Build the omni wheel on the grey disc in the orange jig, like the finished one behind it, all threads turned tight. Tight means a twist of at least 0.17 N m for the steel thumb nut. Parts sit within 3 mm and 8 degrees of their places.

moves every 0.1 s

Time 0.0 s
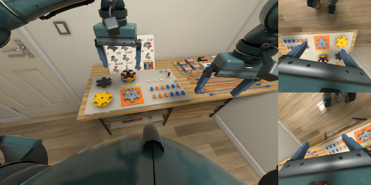C548 R565562303501600500401501511110e625518260 L484550327500600500401500510110e413512308 E506548

hold
B504499504
B515498513
B530497525
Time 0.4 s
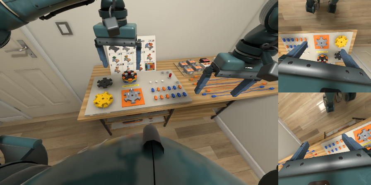C548 R565561303501600500401501511110e625518258 L484550327500600501401499510110e413512308 E506548

B544495536
B553494544
B558494548
B557495548
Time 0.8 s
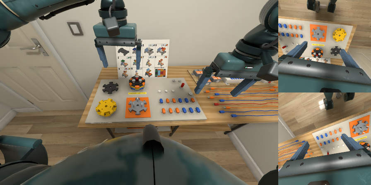C548 R565562303501600500401501511110e624518254 L484550327499600500401499510110e413512306 E506548

B553495545
B544496537
B531497527
B516498514
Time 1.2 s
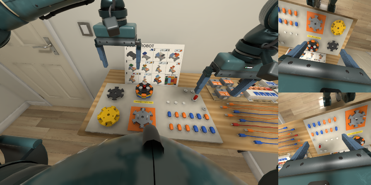C548 R565562303501600499401501511110e625517258 L484551326500600500401500510110e413512307 E506548

hold
hold
hold
hold
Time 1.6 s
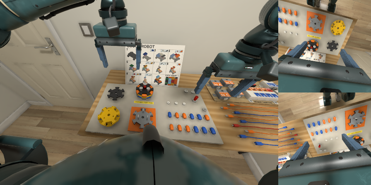C548 R565562303501600500401501511110e625518260 L484550327500600500401500510110e413512308 E506548

hold
hold
hold
R500502500 L500502500
R500507500e500507500 L500507500e500507500
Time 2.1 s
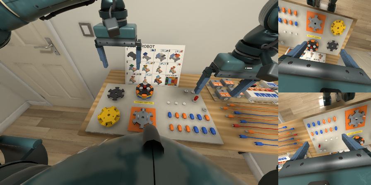C548 R565562303501600500401501511110e625517260 L484551326500600500401499510110e413512308 E506548

R500514500e500515500 L500514500e500515500
R500521500e500521500 L500521500e500521500
R500526500e500523500 L500526500e499523500
R500527500e501524500 L500527500e499524501
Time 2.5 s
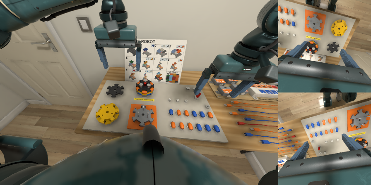C548 R565563303501600499401501511110e625517260 L484552326499600500401499510110e412512308 E506548

R500521500e500521500 L500521500e500521500
R500519500e500520500 L500519500e500520500
R500519500e500519500 L500519500e500520500
R500520501e500520500 L500520500e500520500
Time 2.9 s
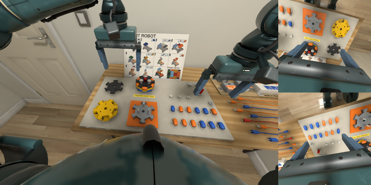C548 R565563303501600500401501511110e625517260 L484552326500600500401500510110e412512308 E506548

R500520500e500521500 L500521500e500521500
R500520500e500520500 L500520500e500520500
R500518500e500519500 L500518500e501519500
R500512500e499516500 L500512500e501516499
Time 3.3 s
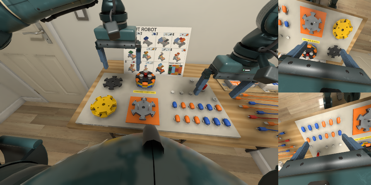C548 R565563303501600500401501511110e625518260 L483552326499600500401499510110e412513308 E506548

R500505500 L500505500
hold
hold
hold
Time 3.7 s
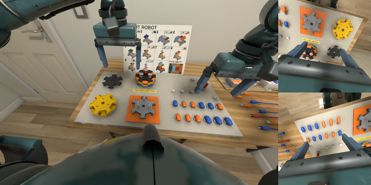C548 R565562303501600500401501511110e625518260 L484551326500600500401500510110e413512308 E506548

hold
E499498
E489483
E474459
E462440
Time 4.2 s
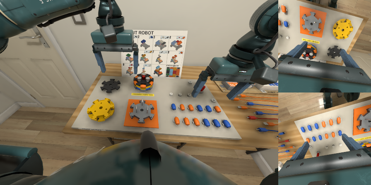C546 R564562304501600500400501509110e624518262 L481551326500600500400499508110e411513306 E505546

E462441
hold
hold
hold
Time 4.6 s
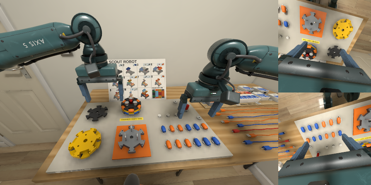C533 R552567311501600500400501494110e618523278 L468556320499600500400499494110e401518290 E496533

hold
hold
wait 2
R497504502500500500460 L494500500
R492510504500500500460 L485500499
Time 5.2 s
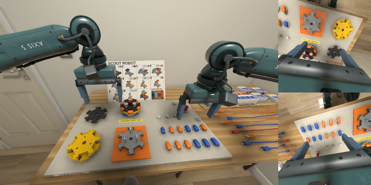C533 R551568311501600500400501494106e617523279 L466556320499600500400499493110e400518289 E496532

R484518507500500500460 L471500498
R477526510500500500460 L459501497e471506478
R473532512500499500460 L452501496e467501469
R470535513500499501460 L448500496e468503467
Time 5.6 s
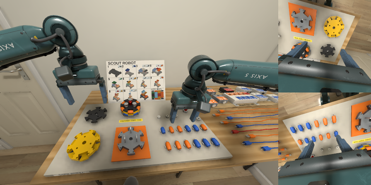C533 R543579315501600499400501493070e611524287 L450556319500600500400500493110e388520280 E496532

R471534513501500501462 L447499496e470509468
R473532512 L446500496e474511469
R479525510 L448501496
R486517507500500501500 L451500496
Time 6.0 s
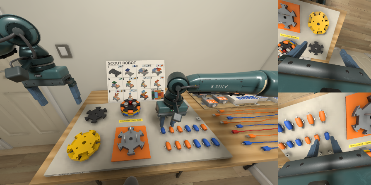C533 R532591320501600500400501493038e601528298 L429556318500600500400500493110e376525266 E496532

R492510504 L462500497
R495505502 L473500498
R498502501 L483500499
L490500499
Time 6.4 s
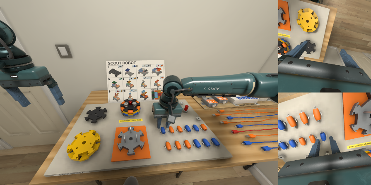C533 R529595322500600500400500493032e599529299 L414556316500600500400500493110e372528260 E496532

hold
hold
hold
R502504499500499500500
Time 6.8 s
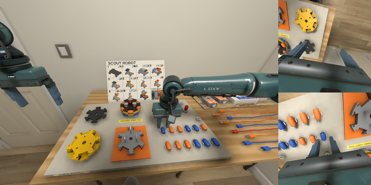C533 R529595322500600500400500493032e599529299 L413556316499600500400499493110e372528259 E496532

R504509498
R503513498
R501515499
R500512499
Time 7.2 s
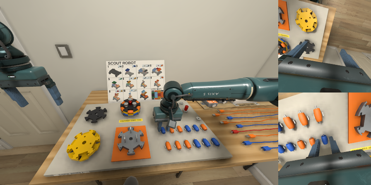C533 R530601321500600500400500492032e600532299 L413556316499600500400499493110e372528259 E496532

R500507500
hold
R500501500500500500478
hold
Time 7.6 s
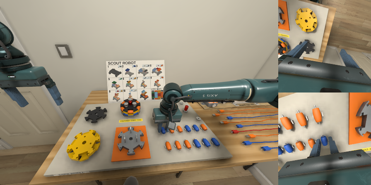C533 R530602321500600500400500492026e600533300 L413556316499600500400499493110e372528259 E496532

hold
hold
R502499500
R502494500
R501487500
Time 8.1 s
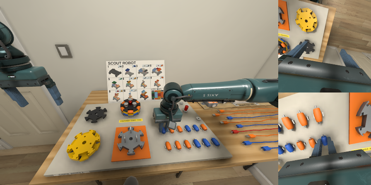C533 R530601321500600500400500492019e600532299 L413556316499600500400499493110e372528259 E496532

R497474499e497485498
R491464498501500498500e491479501
R474467494501500495500e471477512
R457476491500500492500e450477521
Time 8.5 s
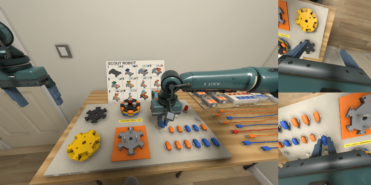C533 R525588320503600501400503493018e594525301 L413556316499600500400499493110e372528259 E496532

R448485488500500490500e435479522
R445491487500500490500
R444493487501501490500
R444494487501501490500
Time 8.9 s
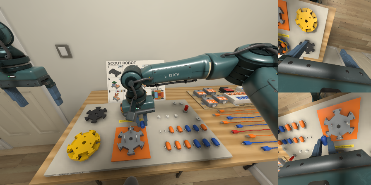C533 R501583315519598501402519493018e564517309 L413556316499600500400499493110e372528259 E496532

R444495486501500490500
R446498486500500490500
R457512489500500492500
R471527493501500495500
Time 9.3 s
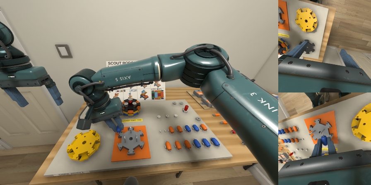C533 R479583310534594502406534494018e534519307 L413556316499600500400499493110e372528259 E496532

R487529498501500498500
R497524499e493509500
R500516500
R500508500
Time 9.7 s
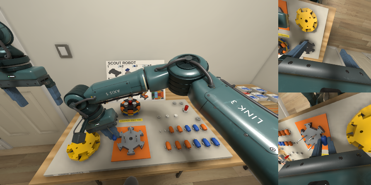C533 R476593309536593502407536495018e528524306 L413556316499600500400499493110e372528259 E496532

R501504501
hold
hold
hold
hold
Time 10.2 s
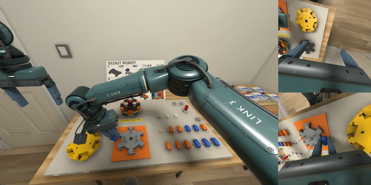C533 R476594310536593502407536494018e528524307 L413556316499600500400499493110e372528259 E496532

R504502500
R507506500500500499500
R508509500
R506509500
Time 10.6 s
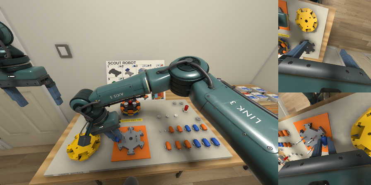C533 R478597310536593502407536494018e530525307 L413556316499600500400499493110e372528259 E496532

R504507500
R502506500
hold
R500501500
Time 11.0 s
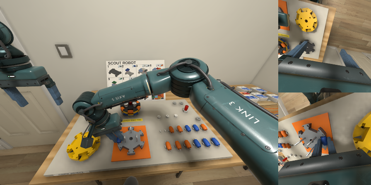C533 R479599310536593502407536494018e531526308 L413556316499600500400499493110e372528259 E496532

hold
hold
R500500500500500500510
R500500500500500500505
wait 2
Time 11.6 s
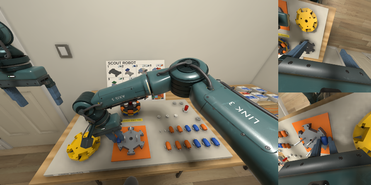C533 R479599310536593502407536494023e531526308 L413556316499600500400499493110e372528259 E496532

R499497500
R496491500
R494482500
R494472499
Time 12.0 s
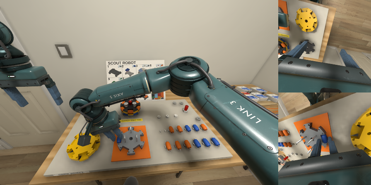C533 R478595310536593502407537494023e530524307 L413556316499600500400499493110e372528259 E496532

R499464500500500500509
R509458502500500501500
R523467504500500503500
R538489507500500505500
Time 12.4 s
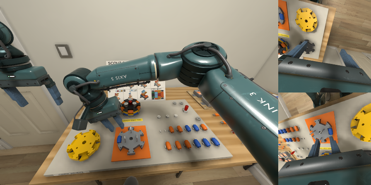C533 R482579310534594503406534495032e537516307 L413556316499600500400499493110e372528259 E496532

R547505508499500506500e557495508
R550510509499500506500
R550509509500500506500
R550510509500501505500
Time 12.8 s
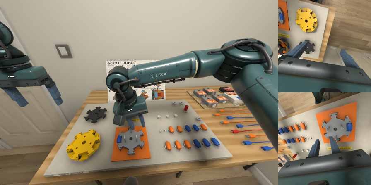C533 R503582314525597502403525494032e563516309 L413556316499600500400499493110e372528259 E496532

R549510509499501505500
R549510508499500506500e558509487
R550510508500500506500e556510482
R550509509500500505500e556511477
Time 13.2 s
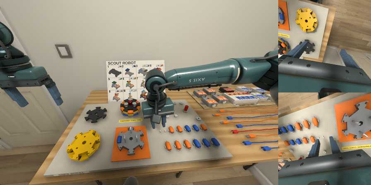C533 R525587317516599501401516494032e588521303 L413556316499600500400499493110e372528259 E496532

R550509509500500505500
R550509509500500506500
R549510508500500506500
R547509508500500505500
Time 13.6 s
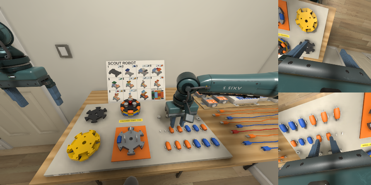C533 R546591320506600501400506494032e610528290 L413556316499600500400499493110e372528259 E496532

R540507507499500504500
R530506506499500503500
R519504504
R511502502
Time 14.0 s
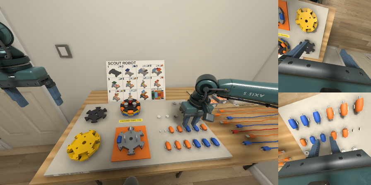C533 R559594322501600500400501494032e620533279 L413556316499600500400499493110e372528259 E496532

R506501501500500500500
hold
hold
hold
hold
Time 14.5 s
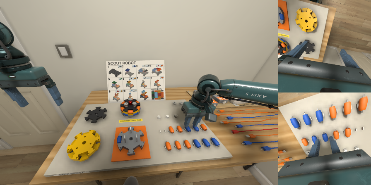C533 R561594323501600500400501494032e621534278 L413556316499600500400499493110e372528259 E496532

hold
R500504500
R499510501e500500501
R499515501500499500500e499501502
R499515501e499502502
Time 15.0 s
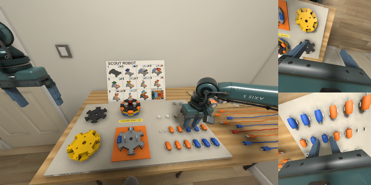C533 R561598323501600500400501493032e620534279 L413556316499600500400499493110e372528259 E496532

R499512501
R499507501
hold
R500501500501500501478
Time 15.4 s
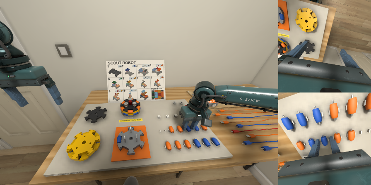C533 R561601323501600500400501493032e620535280 L413556316499600500400499493110e372528259 E496532

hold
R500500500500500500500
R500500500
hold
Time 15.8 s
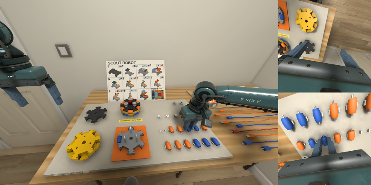C533 R561601323501600500400501493018e620535279 L413556316499600500400499493110e372528259 E496532

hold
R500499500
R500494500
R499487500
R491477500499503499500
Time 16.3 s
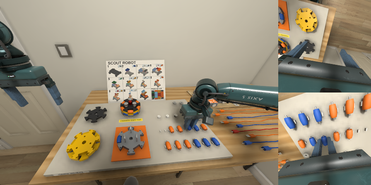C533 R560597323501600500400501494018e620534279 L413556316499600500400499493110e372528259 E496532

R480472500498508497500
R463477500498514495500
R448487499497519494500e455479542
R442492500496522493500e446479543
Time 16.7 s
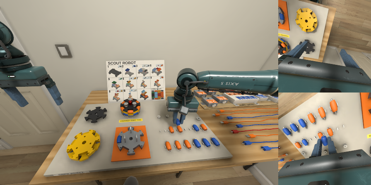C533 R543589323509600495402509517019e608527292 L413556316499600500400499493110e372528259 E496532

R441493500496523493500e441483538
R441493499497523493500
R440493498497523493500
R441494498497523493500
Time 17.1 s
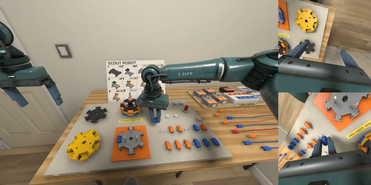C533 R517586323517597486415522548018e581521306 L413556316499600500400499493110e372528259 E496532

R441494499497523494500
R441493499496523493500e435498508
R442495498496522493500
R450506498497519494500
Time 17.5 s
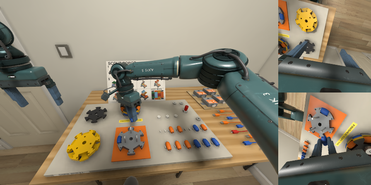C533 R492584323521594474439533572018e552521311 L413556316499600500400499493110e372528259 E496532

R461518498498515496500
R478523499499509498500
R492522499
R500515500
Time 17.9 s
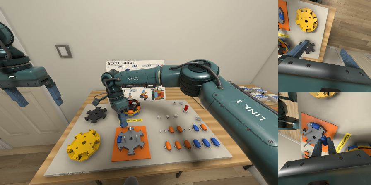C533 R483593323521593470448536578018e540528311 L413556316499600500400499493110e372528259 E496532

R501509500
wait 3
R500500500
hold
hold
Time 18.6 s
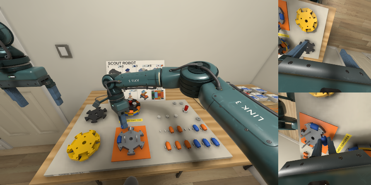C533 R484594323521593471448536578018e540529311 L413556316499600500400499493110e372528259 E496532

R502504498
R503507496
R503509495
R502509496
